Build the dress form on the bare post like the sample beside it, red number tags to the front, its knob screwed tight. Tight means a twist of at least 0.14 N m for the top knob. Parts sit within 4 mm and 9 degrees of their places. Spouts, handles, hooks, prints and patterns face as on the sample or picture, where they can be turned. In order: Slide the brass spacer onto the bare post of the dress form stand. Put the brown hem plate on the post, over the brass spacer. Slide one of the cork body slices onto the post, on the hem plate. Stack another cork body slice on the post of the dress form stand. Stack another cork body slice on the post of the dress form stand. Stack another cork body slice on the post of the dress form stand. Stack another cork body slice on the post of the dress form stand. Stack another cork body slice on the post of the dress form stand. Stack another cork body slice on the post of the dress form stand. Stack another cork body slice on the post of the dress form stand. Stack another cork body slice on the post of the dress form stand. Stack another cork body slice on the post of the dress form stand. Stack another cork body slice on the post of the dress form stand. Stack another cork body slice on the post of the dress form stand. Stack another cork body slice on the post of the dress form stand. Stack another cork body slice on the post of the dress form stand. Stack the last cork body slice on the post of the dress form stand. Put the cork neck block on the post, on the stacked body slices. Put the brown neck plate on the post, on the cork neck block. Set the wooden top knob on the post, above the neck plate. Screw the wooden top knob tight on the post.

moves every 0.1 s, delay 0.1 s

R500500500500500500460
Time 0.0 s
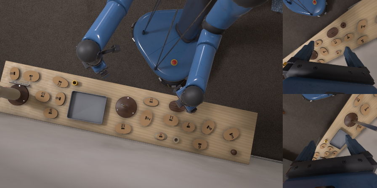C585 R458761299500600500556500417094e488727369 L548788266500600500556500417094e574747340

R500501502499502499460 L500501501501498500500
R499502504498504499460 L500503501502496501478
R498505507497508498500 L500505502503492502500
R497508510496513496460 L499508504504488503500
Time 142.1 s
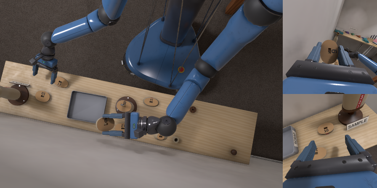C585 R375830294468564430409500542092e464767356 L467740239400508501500491600052e568763300

B506470538
B504479527
B502488515
hold
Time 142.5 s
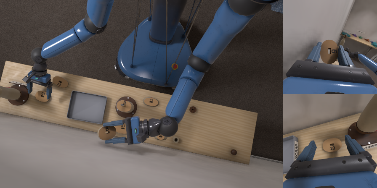C585 R370830271479564426404501528092e452767347 L469740230401509487486491599052e562763305

hold
hold
hold
hold
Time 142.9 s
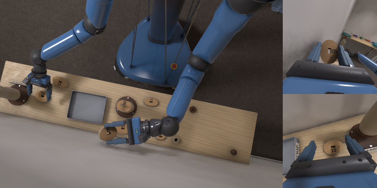C585 R371829270479564426404500527092e451767347 L470740230401508486485490598052e562763305

hold
L500503504499502498500 B500500500
L503506509499504495500
L507510515498506491500
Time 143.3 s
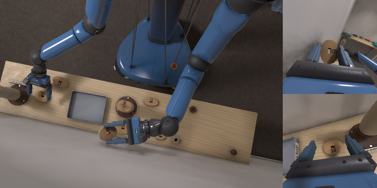C585 R370830270479564426404500527092e451767347 L469741231401509487486491599052e562763305

L508514519498508488500
L507517522497509487500
L507518524497510486500
L507518524497511485500
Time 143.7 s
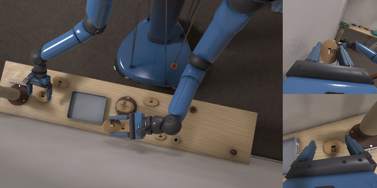C585 R371830270479564426404500527092e451767347 L472746239403525497496496600052e562763306

L509518524497511485500
L510518524497510485500
L510518523497510486500
L509516522497510486500
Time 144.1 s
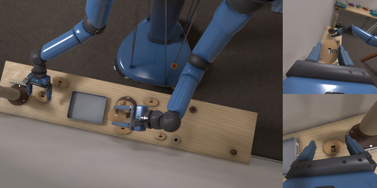C585 R371830270479564426404500527092e451767347 L476755249412546510511499599052e562763306

L508515520497509487500
L506512516498507490500
L505507511499505494500
L503503505499502497500
